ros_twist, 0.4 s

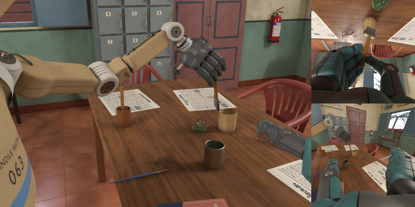R 688 -199 352, 52 85 -7, 85 -52 5, 156, tips 0 -96 181, 43 93 184, 14 93 184, -14 93 184, -43 93 184. L 830 444 293, 72 -3 -69, -4 100 -8, 6, tips 0 20 180, 43 -12 183, 14 -12 183, -14 -12 183, -43 -12 183. Camera 231 -554 601, 30 88 -36, 95 -32 -1

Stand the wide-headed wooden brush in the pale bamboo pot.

right_twist: {linear: {x: 0.001, y: -0.001, z: -0.001}, angular: {x: 0.00, y: 0.00, z: 0.00}}
right_gripper: {position: 0.156}
right_thumb: {thumb_x: 0.000, thumb_y: 0.000, thumb_z: 0.000}
right_index: {index_x: 0.000, index_y: 0.000, index_z: 0.000}
right_middle: {middle_x: 0.000, middle_y: 0.000, middle_z: 0.000}
right_ring: {ring_x: 0.000, ring_y: 0.000, ring_z: 0.000}
right_little: {little_x: 0.000, little_y: 0.000, little_z: 0.000}
left_twist: {linear: {x: 0.098, y: 0.032, z: -0.003}, angular: {x: -0.13, y: -0.20, z: 0.27}}
left_gripper: {position: 0.000}
left_thumb: {thumb_x: 0.000, thumb_y: 0.000, thumb_z: 0.000}
left_index: {index_x: 0.000, index_y: 0.000, index_z: 0.000}
left_middle: {middle_x: 0.000, middle_y: 0.000, middle_z: 0.000}
left_ring: {ring_x: 0.000, ring_y: 0.000, ring_z: 0.000}
left_little: {little_x: 0.000, little_y: 0.000, little_z: 0.000}
